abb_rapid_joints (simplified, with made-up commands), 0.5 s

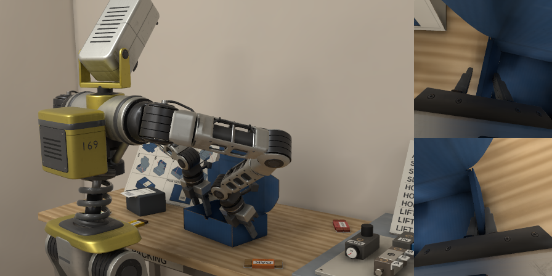R joints 74 35 -118 107 25 -62 104, 456 -144 25, 56 -2 -83, -4 -100 0, 9. L joints 85 21 -119 98 56 -64 89, 463 85 52, 35 8 -93, -4 -99 -10, 45. Torso joints 475. Base. Camera -778 -1269 617, 67 72 -17, 73 -69 -2
T_ROB_R: MoveAbsJ [74.0,35.4,-118.0,106.9,24.7,-62.3,103.8], v10, fine, tool0;
T_ROB_R: g_MoveTo 9.4;
T_ROB_L: MoveAbsJ [84.5,20.7,-118.9,97.6,56.1,-63.7,89.0], v10, fine, tool0;
T_ROB_L: g_MoveTo 45.4;
Set_torso [474.7];
Set_base [0.0,0.0,0.0];

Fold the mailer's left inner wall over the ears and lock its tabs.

T_ROB_R: MoveAbsJ [72.7,35.2,-118.5,106.1,22.0,-61.9,105.0], v20, fine, tool0;
T_ROB_R: g_MoveTo 8.4;
T_ROB_L: MoveAbsJ [81.2,18.6,-124.5,100.6,33.7,-67.6,104.2], v50, fine, tool0;
T_ROB_L: g_MoveTo 45.2;
Set_torso [476.4];
